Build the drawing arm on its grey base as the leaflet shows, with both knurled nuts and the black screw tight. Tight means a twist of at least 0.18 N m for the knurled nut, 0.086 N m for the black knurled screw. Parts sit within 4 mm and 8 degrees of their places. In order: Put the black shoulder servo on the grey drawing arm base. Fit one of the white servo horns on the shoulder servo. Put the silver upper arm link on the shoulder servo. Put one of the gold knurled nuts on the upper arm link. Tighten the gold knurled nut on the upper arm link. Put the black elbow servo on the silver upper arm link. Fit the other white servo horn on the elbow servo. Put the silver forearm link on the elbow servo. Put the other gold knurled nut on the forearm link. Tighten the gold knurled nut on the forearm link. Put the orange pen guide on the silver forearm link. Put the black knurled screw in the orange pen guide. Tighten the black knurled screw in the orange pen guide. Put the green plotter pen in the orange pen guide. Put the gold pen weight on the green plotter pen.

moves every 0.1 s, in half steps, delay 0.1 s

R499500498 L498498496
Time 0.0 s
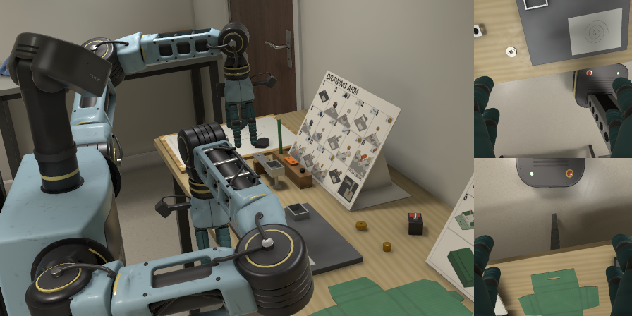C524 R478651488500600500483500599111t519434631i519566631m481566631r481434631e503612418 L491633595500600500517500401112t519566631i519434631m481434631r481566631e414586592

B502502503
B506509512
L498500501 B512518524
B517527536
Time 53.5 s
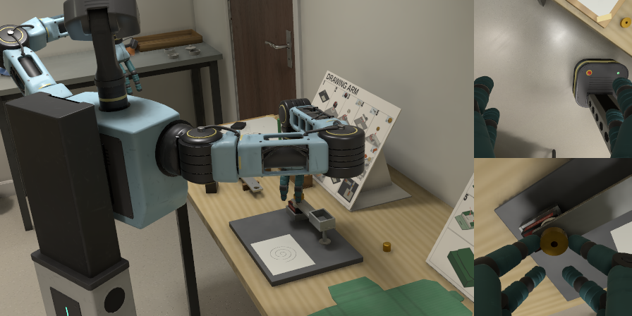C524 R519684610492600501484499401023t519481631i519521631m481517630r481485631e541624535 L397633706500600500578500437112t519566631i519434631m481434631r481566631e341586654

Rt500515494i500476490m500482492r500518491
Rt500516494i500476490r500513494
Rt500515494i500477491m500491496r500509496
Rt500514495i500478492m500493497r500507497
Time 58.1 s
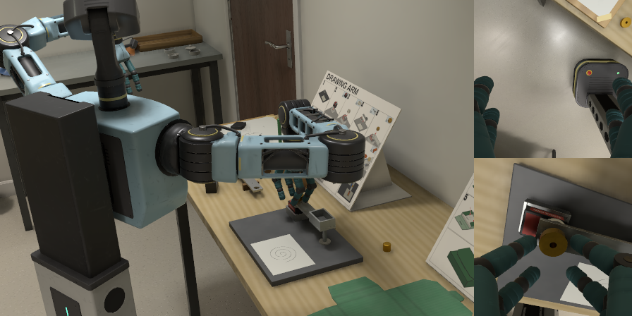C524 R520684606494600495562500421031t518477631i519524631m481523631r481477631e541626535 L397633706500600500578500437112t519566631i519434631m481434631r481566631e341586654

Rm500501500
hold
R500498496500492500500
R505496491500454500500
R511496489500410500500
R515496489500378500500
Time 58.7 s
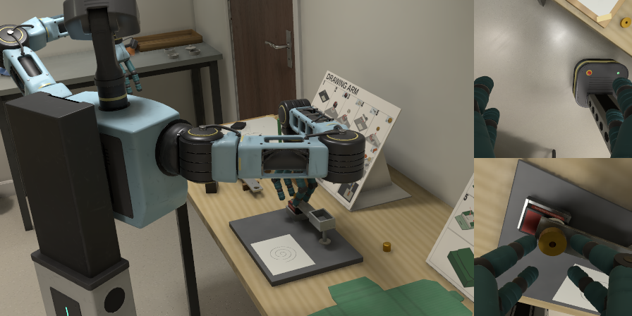C524 R521684606495600493579500439031t518477631i519524631m481523631r481476631e541626535 L397633706500600500578500437112t519566631i519434631m481434631r481566631e341586654

R518498490500368500500e500494504
R519500494500366500500e501490502
R519500499500364500500
R519500503500364500500
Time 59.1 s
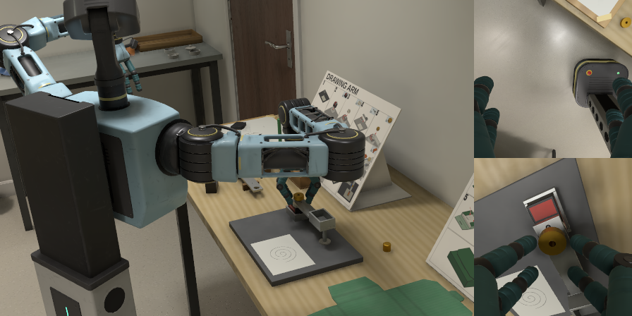C524 R525684605503600492596500528031t518477631i519524631m481523631r481476631e541625535 L397633706500600500578500437112t519566631i519434631m481434631r481566631e341586654

R518498507500364500500
R515498509500366500500
R512500512500366500500e500494504
R509500516500364500500
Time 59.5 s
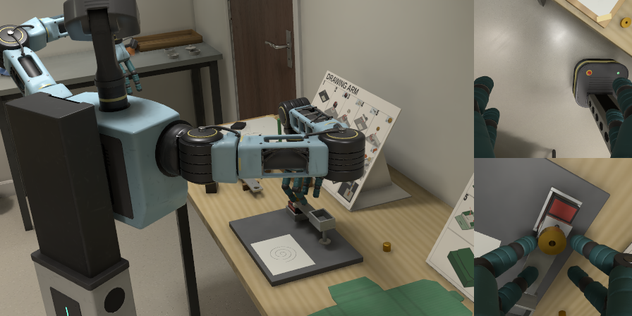C524 R528684607507600496543500590031t518477631i519524631m481523631r481476631e541625534 L397633706500600500578500437112t519566631i519434631m481434631r481566631e341586654

R505500517500364500500
R501498519500364500500
R496498517500366500500
R494498516502366499500e500494500
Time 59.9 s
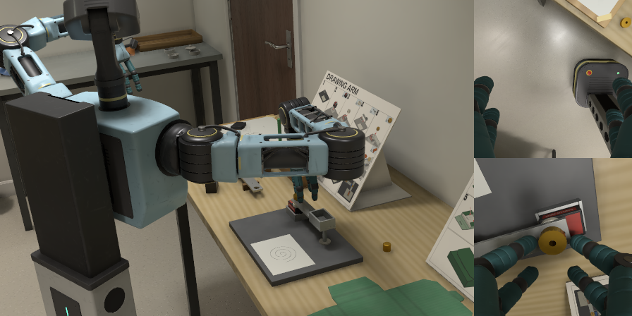C524 R528684610508600502471500596031t518477631i519524631m481523631r481476631e541625535 L397633706500600500578500437112t519566631i519434631m481434631r481566631e341586654

R488500514502366499500
R486500513502364499500
R482500510500364500500
R481498506500364500500
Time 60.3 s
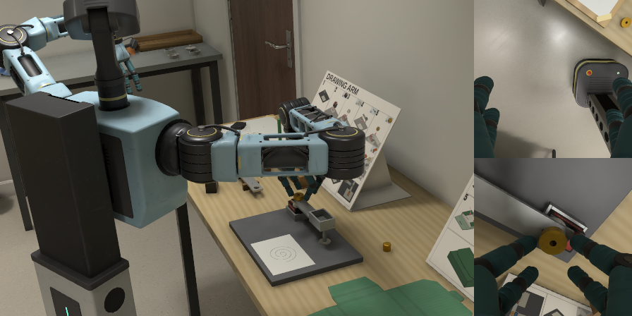C524 R525684613502600508405500532031t518477631i519524631m481523631r481476631e541625534 L397633706500600500578500437112t519566631i519434631m481434631r481566631e341586654

R481498501500366500500e501494502
R480500498500366500500
R480500493500366500500
R482500488500364500500
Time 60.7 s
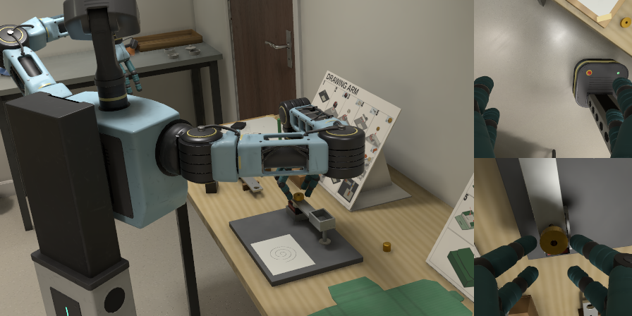C524 R522684613496600507413500451031t518477631i519524631m481523631r481476631e541624535 L397633706500600500578500437112t519566631i519434631m481434631r481566631e341586654

R485498485500364500500
R486500482500364500500
R490502480500372500500t500505500i500494500m500495500r500505500e501494502
R494502485500412500500e501494497
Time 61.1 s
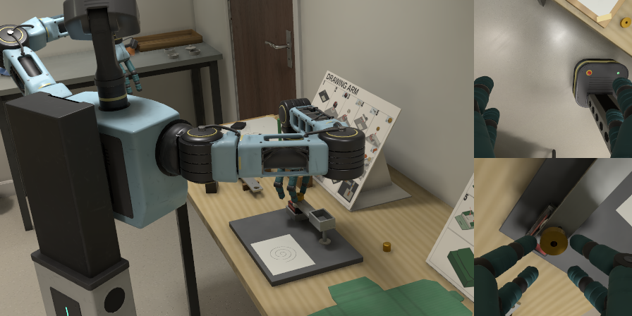C524 R519684611492600502467500405029t518478631i519523631m481523631r481477631e541625535 L397633706500600500578500437112t519566631i519434631m481434631r481566631e341586654

R499500492501456502500t500505500i500494500m500495500r500505500
Rt501500500i500499500m500495500r500505500
Rt500503499i500494498m500496499r500504499
Rt500509497i500485495m500488496r500511496
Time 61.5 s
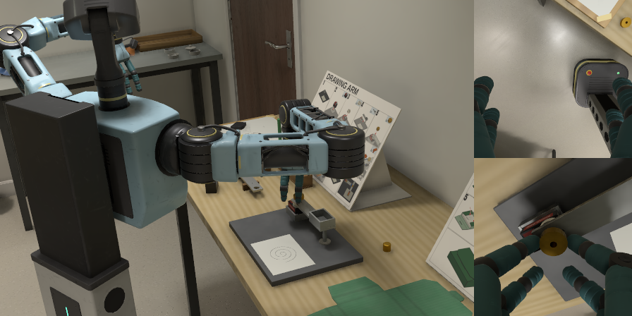C524 R519684610491600501486500401023t519481631i519520632m481516631r481484631e541624535 L397633706500600500578500437112t519566631i519434631m481434631r481566631e341586654

Rt500515495i500477491m500482492r500518492
Rt500515494i500476489m500482491r500518491
Rt500516494i500475489m500487494r500513494
Rt500514495i500477491m500492497r500508497
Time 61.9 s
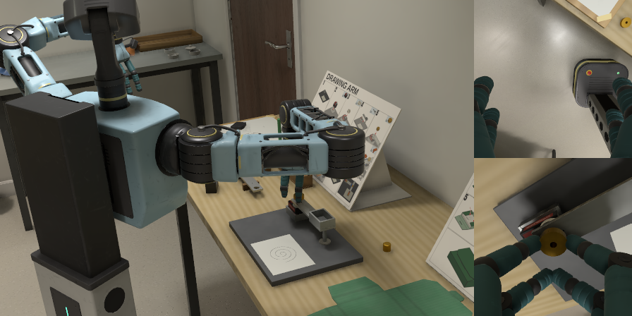C524 R519684610491600501486500401020t518482631i519519631m481506627r481494627e541624535 L397633706500600500578500437112t519566631i519434631m481434631r481566631e341586654

Ri500478491m500493497r500507497
Rt500513495
Rt500512496i500480492m500494497r500506498
Rm500495498r500505498
R499498498502508499500i500481493m500496498
R500498504501546497500t500511496r500504498
R505500511499590498500i500482493m500496498
R508500514500622500500
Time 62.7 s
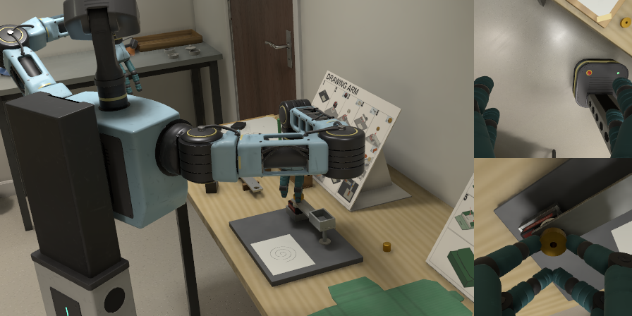C524 R520684611493600503462500407020t518482631i519519631m481506627r481493627e541625535 L397633706500600500578500437112t519566631i519434631m481434631r481566631e341586654

R513498514500632500500t500511497m500497499r500503499e501496502
R515498511500634500500
R518498507500634500500
R519500503502634499500t500510497i500483494
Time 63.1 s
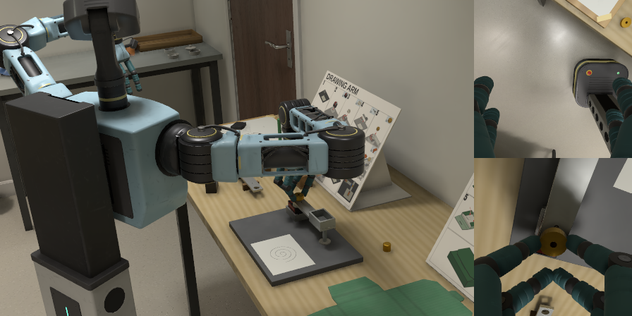C524 R522684613497600507406500465020t518482631i519519631m481506628r481493627e541624535 L397633706500600500578500437112t519566631i519434631m481434631r481566631e341586654

R520500500502634499500i500484495m500498499r500502499
R519500494500634500500t500509497i500485495m500499499r500501499e500500500
R520500490500636500500t500508497i500486495r500500499e500496504
R519500488500636500500m500501500r500499500e500496504
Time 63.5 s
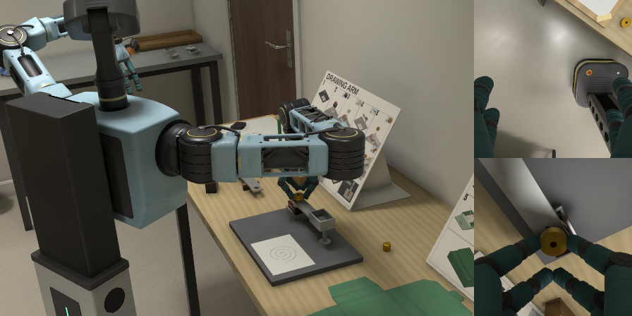C524 R526684613504600507411500546021t518482631i519519632m481507627r481493627e541625535 L397633706500600500578500437112t519566631i519434631m481434631r481566631e341586654

R515500485500634500500
R511500480500634500500t500509497i500485494m500498499r500502499
R507500480500634500500t500510497i500483494m500496499r500504499
R501500478500634500500t500511496i500482493m500495498r500505498
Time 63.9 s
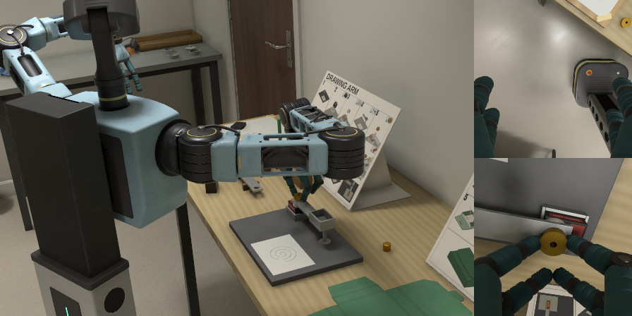C524 R528685611507600503465500594021t518482631i519519631m481507627r481492627e541625534 L397633706500600500578500437112t519566631i519434631m481434631r481566631e341586654

R500500478500634500500e500498504
R495500478500634500500i500483494m500497499r500503499
R491498480499636498500t500510497
R486500482499636498500
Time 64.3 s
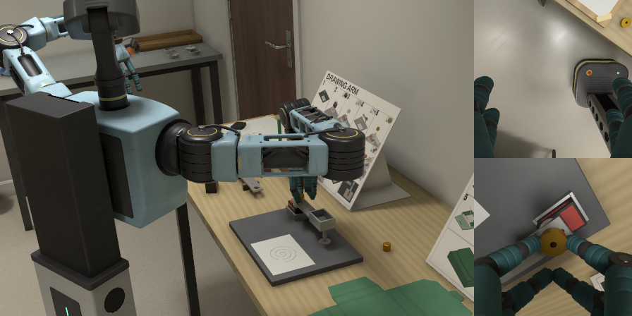C524 R528685607507600496546500589020t518482631i519519631m481506627r481493627e541625534 L397633706500600500578500437112t519566631i519434631m481434631r481566631e341586654

R483500485500634500500
R483500490500634500500e500502504
R482500493500634500500i500484494m500498499r500502499e500498504
R481500497500636500500t500509497i500485495
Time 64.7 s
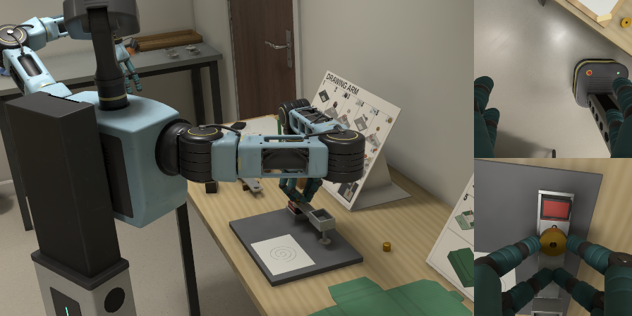C524 R525685605502600492597500525020t518482631i519519631m481506628r481493627e541626535 L397633706500600500578500437112t519566631i519434631m481434631r481566631e341586654

R480500500500634500500m500499499r500501499
R483500505500634500500
R483500507500628500500
R488500507500592500500
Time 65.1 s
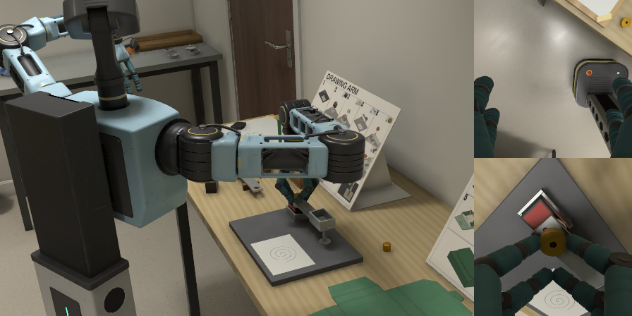C524 R521685605495600493584500445020t518482631i519519631m481507627r481493627e541627535 L397633706500600500578500437112t519566631i519434631m481434631r481566631e341586654

R493500503500552500500t500508497i500488496m500498499r500502499
Rt500503499i500496499m500499500r500501500
Rt500499500i500501500m500501500r500499500
Rt500497500i500503500m500503500r500497500
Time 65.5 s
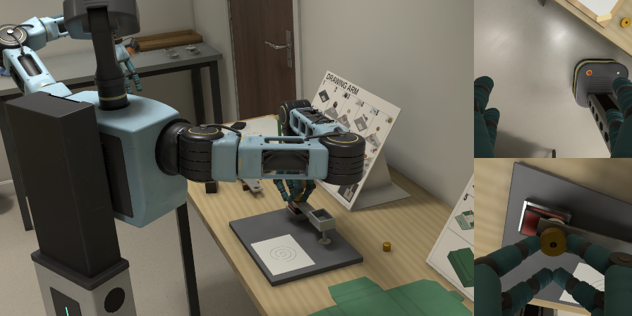C524 R520685606493600495561500421023t518481631i519520632m481507627r481492627e541628535 L397633706500600500578500437112t519566631i519434631m481434631r481566631e341586654

Rt500495500i500505500m500505500r500495500
Rt500494500i500505499m500512502r500489502
Rt500497500i500502500m500512503r500489503
Rm500510503r500490503
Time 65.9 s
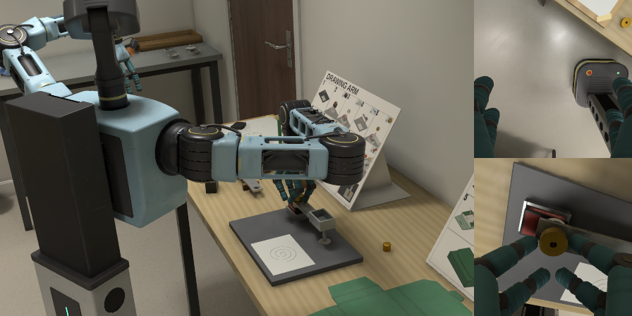C524 R520685606493600495562500421032t518476631i519525631m481514628r481486628e541628535 L397633706500600500578500437112t519566631i519434631m481434631r481566631e341586654

Rt500501500i500499500m500507502
Rr500496501
hold
hold
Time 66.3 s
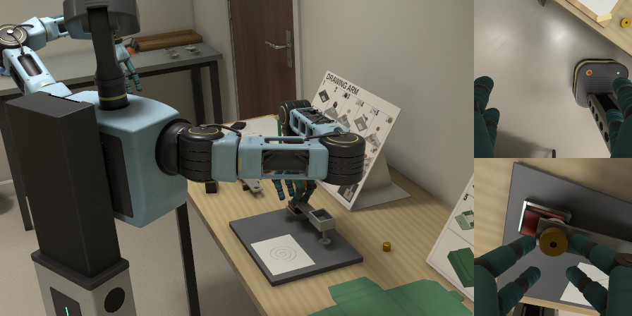C524 R520685606493600495562500421031t518476631i519524631m481523631r481478631e541628535 L397633706500600500578500437112t519566631i519434631m481434631r481566631e341586654

R506498493502454499500e501490502
R511496489502406499500
R516496487500374500500
R518496490500368500500
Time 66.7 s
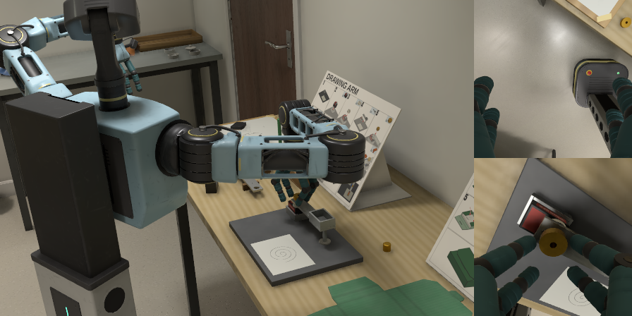C524 R522684605496600493590500456031t518476631i519524631m481523631r481477631e541626534 L397633706500600500578500437112t519566631i519434631m481434631r481566631e341586654

R519498494500366500500
R519500499500364500500e501492502
R520500502499364498500
R518498506499364498500
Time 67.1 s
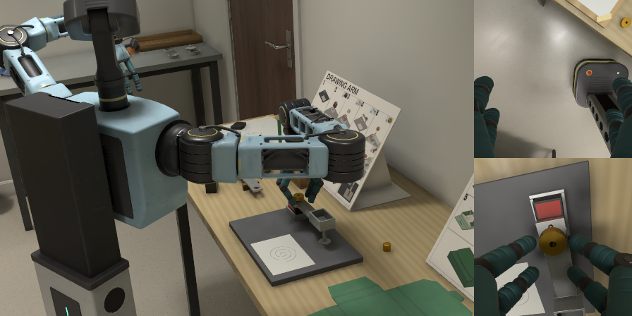C524 R526684605504600493588500547031t518476631i519524631m481523631r481477631e541626535 L397633706500600500578500437112t519566631i519434631m481434631r481566631e341586654

R515498509500366500500
R512498512500366500500
R511500515500366500500e501494497
R507500517500364500500e500492504
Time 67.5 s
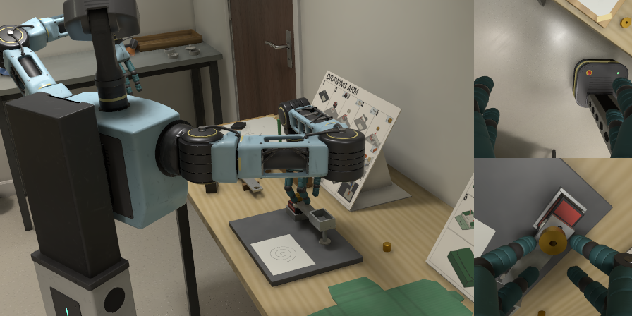C524 R528684607508600497534500594031t518476631i519524631m481523631r481477631e541625534 L397633706500600500578500437112t519566631i519434631m481434631r481566631e341586654

R501498519500364500500
R497498519500364500500
R492498516500366500500
R489500515500366500500
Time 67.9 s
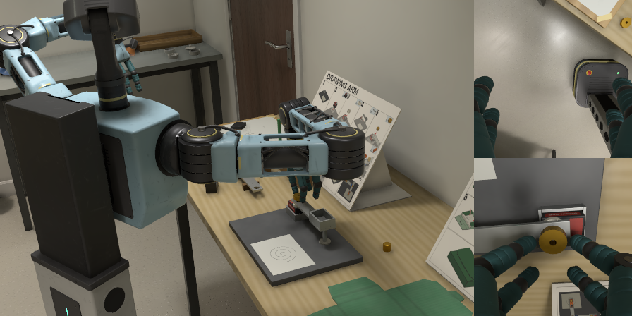C524 R528684612507600504443500582031t518476631i519524631m481523631r481477631e541625535 L397633706500600500578500437112t519566631i519434631m481434631r481566631e341586654

R486500513502364499500e500496500
R482498510502364499500e500496500
R481498506500364500500e501496497
R478498500500366500500e500498504
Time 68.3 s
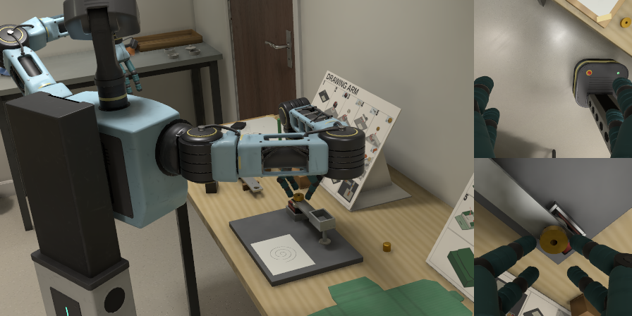C524 R525684613502600508403500522031t518476631i519524631m481523631r481477631e541624534 L397633706500600500578500437112t519566631i519434631m481434631r481566631e341586654

R480500498500366500500
R480500493500364500500
R482500488500364500500
R485498485500364500500
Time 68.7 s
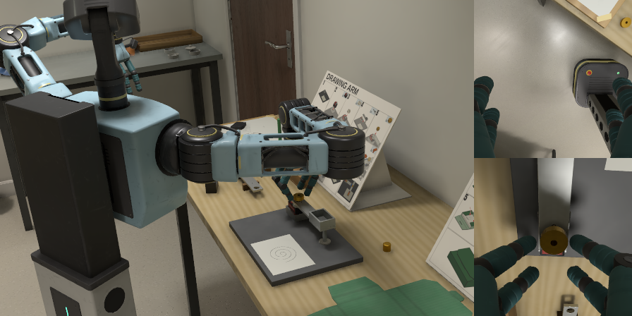C524 R521684613495600506419500442031t518476631i519524631m481523631r481477631e541625535 L397633706500600500578500437112t519566631i519434631m481434631r481566631e341586654

R488500481500366500500e500496504
R490502482500374500500t500505500i500495500m500495500r500504500
R495502487500412500500
R497500493501456502500t500505500i500495500r500504500
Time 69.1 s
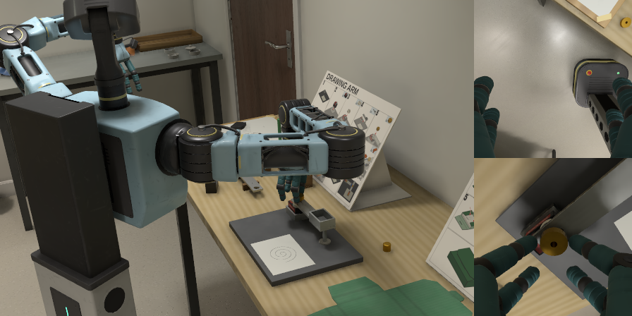C524 R519684610492600501483500401025t518480631i519521631m481519631r481480631e541624535 L397633706500600500578500437112t519566631i519434631m481434631r481566631e341586654

Rt500505500i500499500m500495500r500504500
R501500497500498500500t501500500m500496500r500504500
Ri500500499m500495500r500504500
Rm500495500r500504500
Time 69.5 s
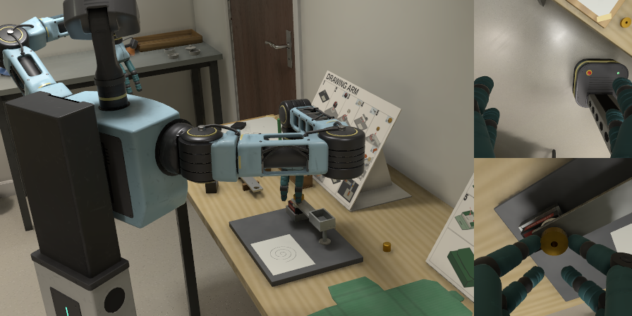C524 R519684610492600501486500401025t519481631i519522632m481515631r481484631e541625535 L397633706500600500578500437112t519566631i519434631m481434631r481566631e341586654

R499498498r500504500
Rm500495500r500504500
Rm500495500r500504500
Rr500504500
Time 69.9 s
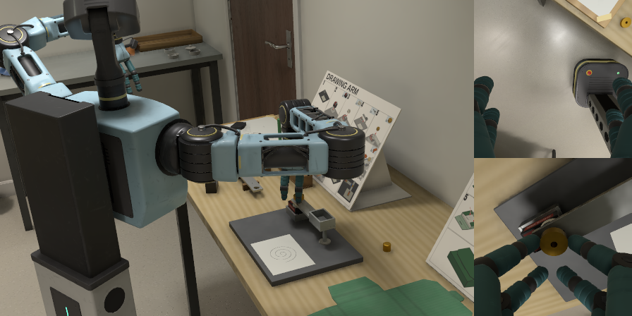C524 R519684610492600501486500401025t519480631i519522631m481510631r481488631e541624535 L397633706500600500578500437112t519566631i519434631m481434631r481566631e341586654

Rm500495500r500504500
Rt500501500m500499500r500499500
Rt500511496i500485495m500487493r500512494
Rt500520491i500472487m500476484r500524485
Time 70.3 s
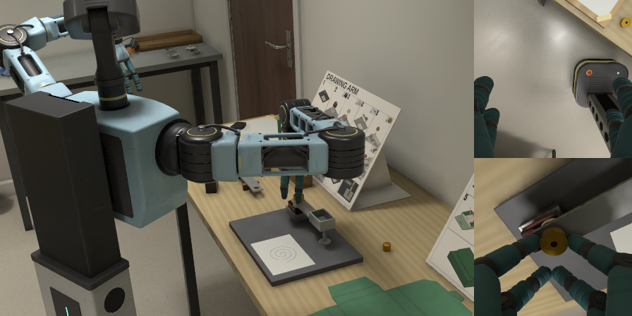C524 R519684610492600501486500401021t519482631i519520630m481504629r481492629e541624535 L397633706500600500578500437112t519566631i519434631m481434631r481566631e341586654

Rt500525488i500464481m500469477r500532478
Rt500523489i500465481r500530479
hold
hold
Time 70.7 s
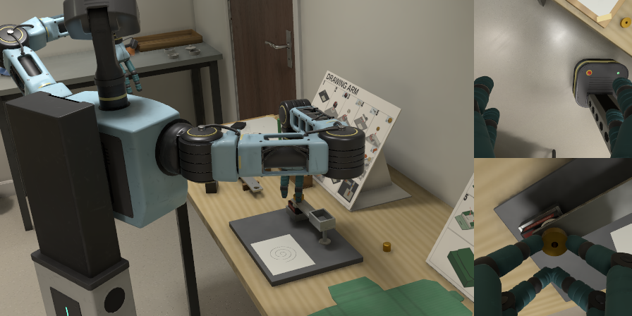C524 R519684610492600501486500401019t519484630i519519630m481503629r481494629e541625535 L397633706500600500578500437112t519566631i519434631m481434631r481566631e341586654

R502498504500546500500
R505498511500592500500
R508498514500624500500
R512498512502630499500e500496500
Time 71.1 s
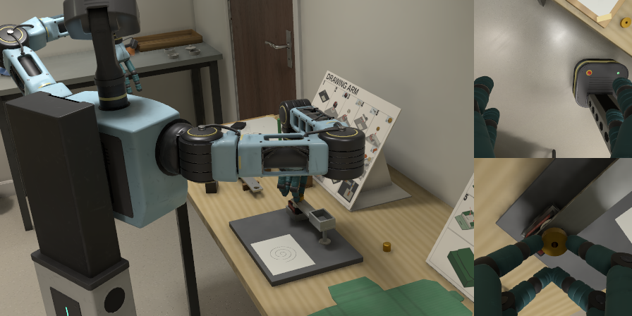C524 R520684612493600505437499423019t519484630i519519630m481503629r481494629e541625535 L397633706500600500578500437112t519566631i519434631m481434631r481566631e341586654

R515500509502632499500e500492500
R518498507500634500500
R519498503500634500500
R520498500500634500500
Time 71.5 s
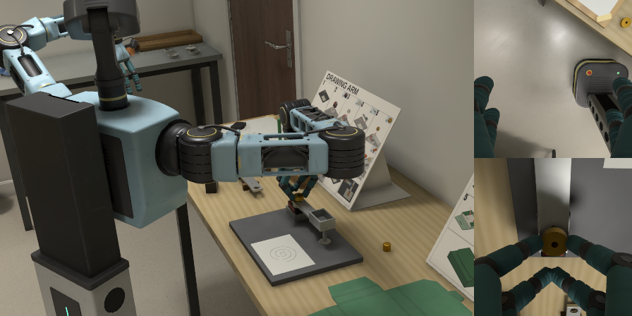C524 R523684614498600508401500484019t519484630i519519630m481503629r481494629e541624535 L397633706500600500578500437112t519566631i519434631m481434631r481566631e341586654

R519500494500632500500
R518500492500632500500
R517498489500632500500e500498504
R513498486500634500500e501494502
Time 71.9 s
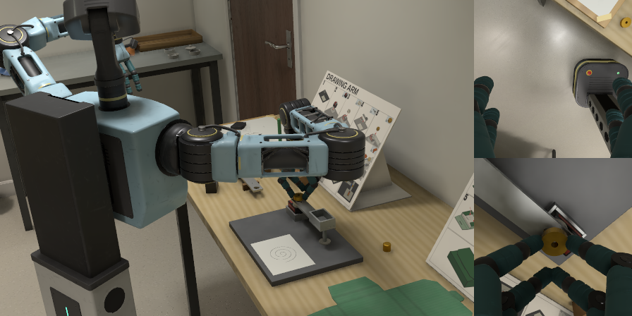C524 R527685613505600507421500562019t519484630i519519630m481503629r481494629e541625534 L397633706500600500578500437112t519566631i519434631m481434631r481566631e341586654

R512498482500634500500
R507500480500634500500
R504500479500634500500
R498500479500632500500
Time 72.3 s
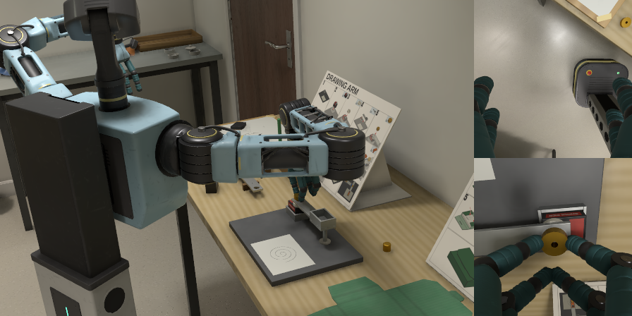C524 R528685609508600500503500600019t519484630i519519630m481503629r481494629e541625534 L397633706500600500578500437112t519566631i519434631m481434631r481566631e341586654

R495500478500632500500e500498504
R491500480500632500500
R489500483500624500500
R487500486500610500500
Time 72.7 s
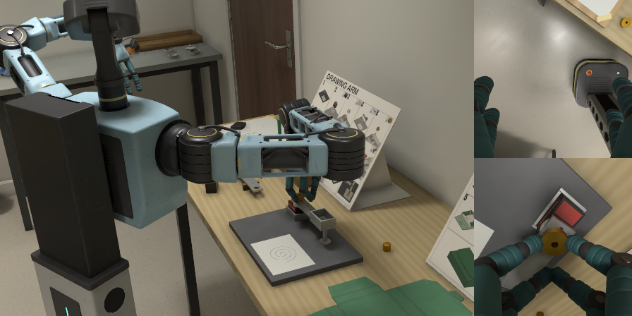C524 R527685606506600494573500568019t519484630i519519630m481503629r481494629e541625534 L397633706500600500578500437112t519566631i519434631m481434631r481566631e341586654

R489500489500592500500
R491498493498578501500i500465480
R491500495500570500500
R491500495500568500500
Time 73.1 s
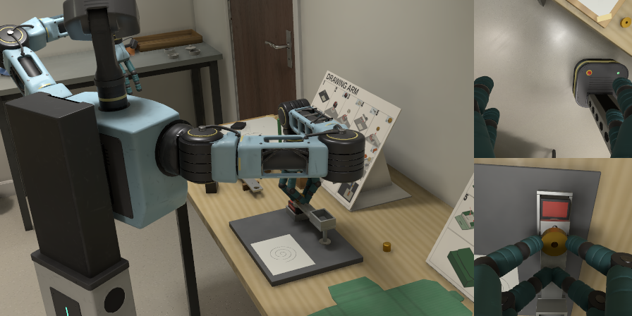C524 R525685605502600492597500525019t519484630i519519630m481503629r481494629e541626535 L397633706500600500578500437112t519566631i519434631m481434631r481566631e341586654

R491500495500568500500e500500500
R492500497500568500500e500496504
R490498498500566500500
R490498498500566500500
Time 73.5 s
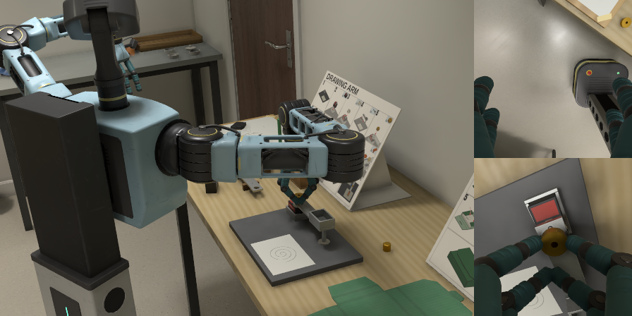C524 R523685605499600491599500489019t519484630i519519630m481503629r481494629e541626535 L397633706500600500578500437112t519566631i519434631m481434631r481566631e341586654

R491500499500568500500
R493500499500564500500
R494500496500544500500
R497500493500522500500
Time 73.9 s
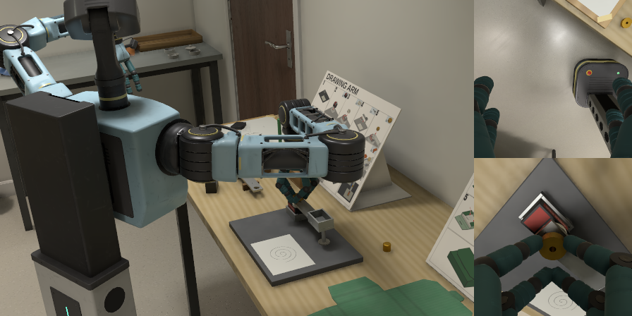C524 R522685606496600492588500453017t519483630i519517629m481503629r481494629e541627535 L397633707500600500578500437112t519566631i519434631m481434631r481566631e341586654

Ri500468482
hold
R499500492
Rt500517493i500475488m500477485r500523486
Rt500506498i500491497m500492496r500508496
Rt500499500i500501500m500501500r500499500
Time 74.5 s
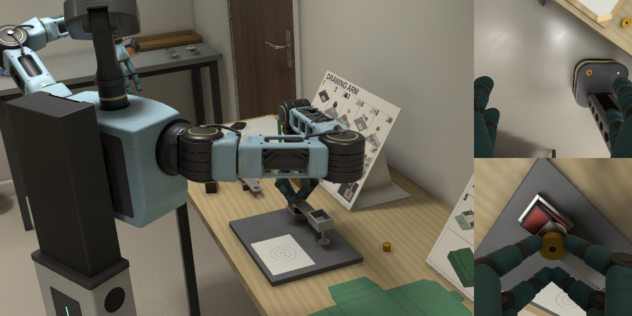C524 R522684606496600493587500452019t519482630i519517630m481504629r481493629e541627535 L397633707500600500578500437112t519566631i519434631m481434631r481566631e341586654

Rt500497500i500503500m500503500r500497500
Rt500496500i500505500m500505500r500495500
Rt500494500i500508501m500515501r500488501
Rt500494500m500515501r500488501
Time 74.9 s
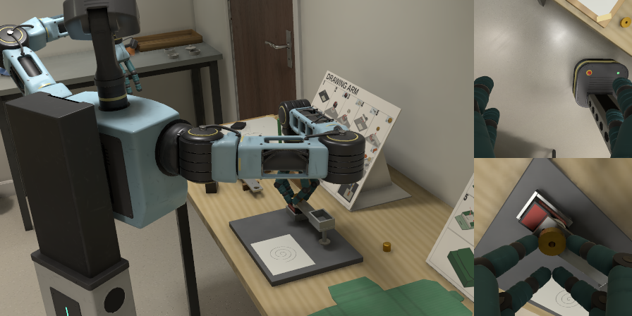C524 R522685605496600492587500451031t519476631i519524630m481513630r481485630e541627534 L397633706500600500578500437112t519566631i519434631m481434631r481566631e341586654

Rt500499500i500502501m500513501r500490501
Ri500499501m500507501r500494501
hold
hold
Rt500501501m500501500
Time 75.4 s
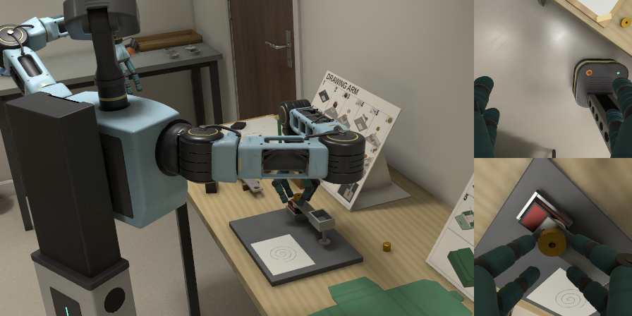C524 R522685605496600492587500451031t519477631i519524631m481523631r481477631e541627535 L397633706500600500578500437112t519566631i519434631m481434631r481566631e341586654

Rr500499500
hold
R501498497500494500500
R505500496500458500500
R508500494500426500500t500506500i500494500m500495500r500505500
R507500495500432500500
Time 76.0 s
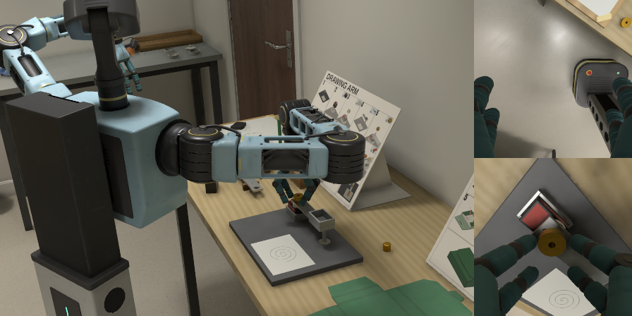C524 R523685605498600492597500477026t519479632i519521631m481521631r481478631e541627535 L397633706500600500578500437112t519566631i519434631m481434631r481566631e341586654

Rt500506500r500505500
Rt500500499i500499499m500495500r500505500
Rm500495500r500505500
Ri500499499m500495500r500505500
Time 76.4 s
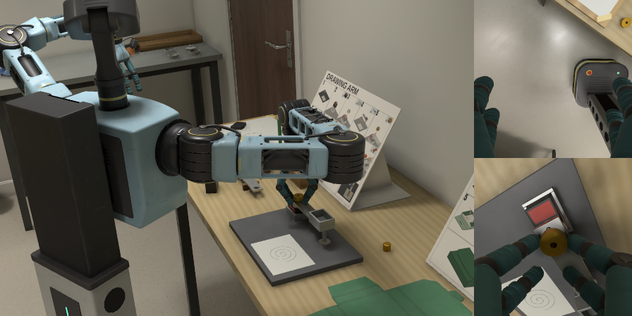C524 R523685605499600491599500487025t519480631i519521631m481516631r481484631e541627535 L397633706500600500578500437112t519566631i519434631m481434631r481566631e341586654

Rm500495500r500505500
Ri500500501m500495500r500505500
Ri500500501m500495500r500505500
Rm500495500r500505500
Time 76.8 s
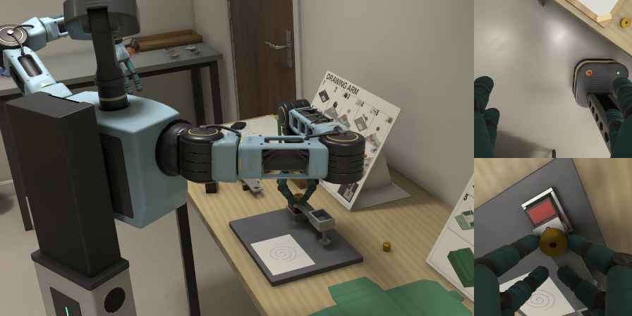C524 R523685605499600491599500487025t519479631i519521632m481511631r481489631e541627535 L397633706500600500578500437112t519566631i519434631m481434631r481566631e341586654

Ri500500499m500495500r500505500
Rm500495500r500505500
Rt500504499i500491497m500494497r500506497
Rt500514495i500476491m500481489r500519489
